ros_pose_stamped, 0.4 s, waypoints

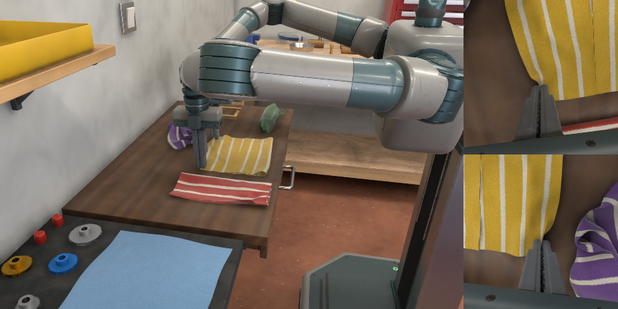R 618 -81 823, -4 0 -100, 100 0 -4, 3. L 606 122 823, -4 0 -100, -100 1 4, 2. Base. Camera 325 1048 1333, 18 -88 -45, -98 -21 1
right_pose: {position: {x: 0.6177, y: -0.0812, z: 0.8234}, orientation: {x: -0.707, y: -0.707, z: 0.014, w: 0.017}}
right_gripper: {position: 0.0025}
left_pose: {position: {x: 0.6064, y: 0.1220, z: 0.8235}, orientation: {x: 0.703, y: -0.711, z: -0.015, w: 0.013}}
left_gripper: {position: 0.0019}
base: {forward: 0.0000, left: 0.0000, turn_left: 0.000}

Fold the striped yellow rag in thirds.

right_pose: {position: {x: 0.6131, y: -0.0816, z: 0.8320}, orientation: {x: -0.707, y: -0.707, z: 0.002, w: 0.006}}
right_gripper: {position: 0.0000}
left_pose: {position: {x: 0.6016, y: 0.1227, z: 0.8316}, orientation: {x: 0.703, y: -0.711, z: -0.007, w: 0.002}}
left_gripper: {position: 0.0000}
base: {forward: -0.0001, left: -0.0001, turn_left: -0.001}
